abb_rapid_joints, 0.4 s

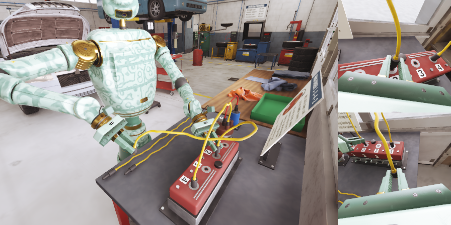R joints 37 87 -62 129 30 -33 67, 441 -327 228, 74 26 -61, 35 -94 2, 15. L joints 47 -1 -57 62 7 -40 55, 643 -69 160, 81 -38 -45, -42 -91 1, 20. Torso joints 416. Base. Camera 819 -580 588, -57 68 -46, 78 63 -2
T_ROB_R: MoveAbsJ [36.5,86.8,-62.1,128.9,29.9,-32.7,66.6], vmax, fine, tool0;
T_ROB_R: g_MoveTo 15.1;
T_ROB_L: MoveAbsJ [47.1,-0.6,-56.9,61.8,6.6,-39.6,54.6], vmax, fine, tool0;
T_ROB_L: g_MoveTo 20.4;
Set_torso [415.7];
Set_base [0.0,0.0,0.0];

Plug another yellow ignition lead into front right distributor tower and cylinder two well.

T_ROB_R: MoveAbsJ [36.5,86.8,-62.1,128.9,29.7,-32.6,66.8], vmax, fine, tool0;
T_ROB_R: g_MoveTo 0.4;
T_ROB_L: MoveAbsJ [46.9,-1.0,-57.1,60.6,6.1,-38.9,54.5], vmax, fine, tool0;
T_ROB_L: g_MoveTo 0.0;
Set_base [0.0,-0.1,0.0];
